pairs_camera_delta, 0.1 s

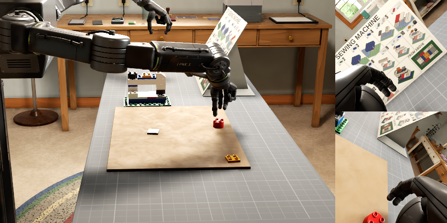R 153 -7 1570, 0 94 33, 40 -30 86, 54, tips 13 6 104, 20 72 105, 6 73 105, -8 34 55, -18 33 50. L -34 -308 2019, 0 95 32, -100 2 -5, 44, tips 13 -11 104, 20 -67 105, 5 -67 105, -9 -34 55, -18 -32 50. Base. Camera 565, 0 -95 -32

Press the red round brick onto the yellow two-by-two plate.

R: position x=-1 y=+13 z=+5 rotation rx=-0.3 ry=+0.0 rz=+0.1 grip=-10 thumb thumb_x=+0 thumb_y=+6 thumb_z=+0 index index_x=-1 index_y=-6 index_z=+0 middle middle_x=-1 middle_y=-5 middle_z=+0 ring ring_x=+0 ring_y=+0 ring_z=+0 little little_x=+1 little_y=+0 little_z=-1 | L: position x=+0 y=+0 z=+0 grip=+1 thumb thumb_x=+0 thumb_y=+0 thumb_z=+0 index index_x=+0 index_y=+0 index_z=+0 middle middle_x=+0 middle_y=+0 middle_z=+0 ring ring_x=+0 ring_y=+0 ring_z=+0 little little_x=+0 little_y=+0 little_z=-1
